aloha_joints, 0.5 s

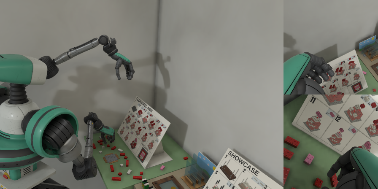R joints 27 2 -36 95 -21 -98 67, 513 -69 42, 1 1 -100, 80 -60 0, 10, tips 15 29 124, 15 65 125, 6 43 75, -10 40 66, -21 39 59. L joints 125 -11 -81 36 111 -79 26, 510 -197 499, -27 -22 -94, -82 57 10, 45, tips 15 -17 124, 21 -77 125, 4 -77 125, -13 -77 122, -28 -80 109. Torso joints 267. Base. Camera -427 -862 878, 79 47 -38, 52 -85 3
[2.178, -0.199, -1.419, 0.621, 1.945, -1.373, 0.454, 0.47, 0.015, -0.017, 0.124, 0.021, -0.077, 0.125, 0.004, -0.077, 0.125, -0.013, -0.077, 0.122, -0.028, -0.080, 0.109, 0.476, 0.037, -0.628, 1.666, -0.364, -1.715, 1.172, 0.11, 0.015, 0.029, 0.124, 0.015, 0.065, 0.125, 0.006, 0.043, 0.075, -0.010, 0.040, 0.066, -0.021, 0.039, 0.059, 0.267, 0.000, 0.000, 0.000]

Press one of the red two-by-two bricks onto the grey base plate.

[2.177, -0.198, -1.419, 0.621, 1.945, -1.374, 0.453, 0.47, 0.015, -0.017, 0.124, 0.021, -0.078, 0.125, 0.004, -0.077, 0.125, -0.013, -0.077, 0.122, -0.028, -0.079, 0.109, 0.490, 0.018, -0.636, 1.623, -0.382, -1.703, 1.194, 0.11, 0.015, 0.029, 0.124, 0.016, 0.065, 0.125, 0.006, 0.044, 0.074, -0.011, 0.040, 0.066, -0.021, 0.039, 0.059, 0.267, 0.000, 0.000, 0.000]
